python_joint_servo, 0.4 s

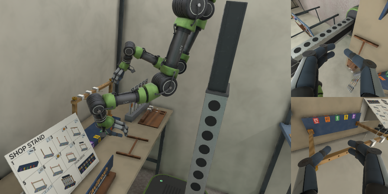R joints -31 10 101 -22 -104 -64, 522 37 349, 25 42 -87, -13 91 40, 43, tips 0 -30 145, 12 29 147, -12 30 147. L joints 47 6 78 19 -102 151, 279 405 216, -61 -51 -61, 74 -8 -66, 22, tips 0 20 145, 12 -19 147, -12 -19 146. Torso joints 823. Base. Camera -123 1290 794, 30 -88 -36, -93 -36 10
right.servo_j([-0.546, 0.181, 1.763, -0.390, -1.814, -1.118])
right.gripper.move(0.043)
right.move_thumb(0.000, -0.030, 0.145)
right.move_index(0.012, 0.029, 0.147)
right.move_middle(-0.012, 0.030, 0.147)
left.servo_j([0.824, 0.102, 1.358, 0.325, -1.786, 2.627])
left.gripper.move(0.022)
left.move_thumb(0.000, 0.020, 0.145)
left.move_index(0.012, -0.019, 0.147)
left.move_middle(-0.012, -0.019, 0.146)
torso.move(0.823)
base.move(0.000, 0.000, 0.000)

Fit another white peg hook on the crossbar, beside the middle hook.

right.servo_j([-0.487, 0.026, 1.900, -0.257, -1.889, -0.639])
